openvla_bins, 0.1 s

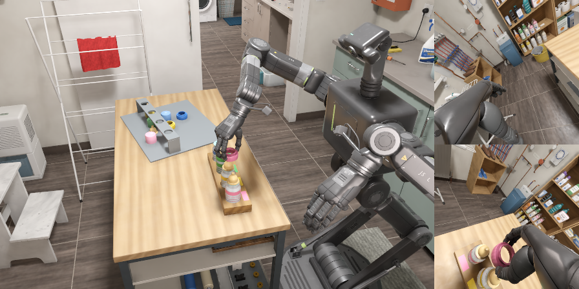R 46 29 1274, 2 83 56, -74 39 -55, 50, tips 15 13 124, 24 78 125, 6 79 125, -10 43 56, -22 42 51. L 267 171 877, 2 83 56, 89 -26 37, 96, tips 15 12 123, 21 -106 124, 4 -106 125, -13 -107 122, -28 -104 102. Base. Camera 950, -2 -83 -55

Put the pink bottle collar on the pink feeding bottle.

130 137 129 128 122 126 94 128 128 128 128 128 128 128 128 128 128 128 128 128 128 128 128 128 128 128 128 128 255 128 128 128 128 128 128 128 128 128 128 128 128 128 128 128 128 128 128
